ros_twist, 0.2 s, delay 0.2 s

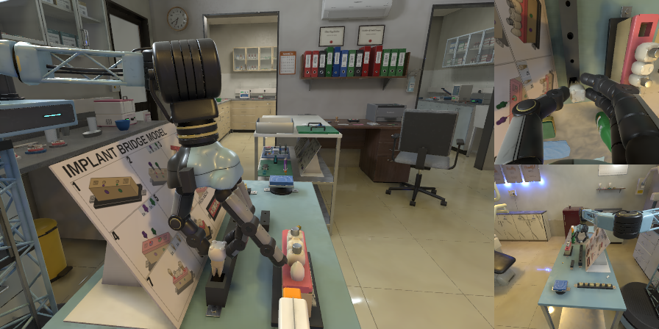R 773 -119 967, 11 0 -99, 99 2 11, 25, tips 0 -23 175, 30 14 176, 0 25 179, -30 108 170. Camera 916 -481 1224, -23 93 -29, 97 23 -1

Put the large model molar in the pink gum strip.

twist: {linear: {x: 0.002, y: 0.005, z: 0.019}, angular: {x: 0.00, y: 0.00, z: 0.00}}
gripper: {position: 0.010}
thumb: {thumb_x: 0.000, thumb_y: 0.000, thumb_z: 0.000}
index: {index_x: 0.000, index_y: 0.006, index_z: -0.001}
middle: {middle_x: 0.000, middle_y: -0.007, middle_z: -0.001}
ring: {ring_x: 0.000, ring_y: 0.000, ring_z: 0.000}
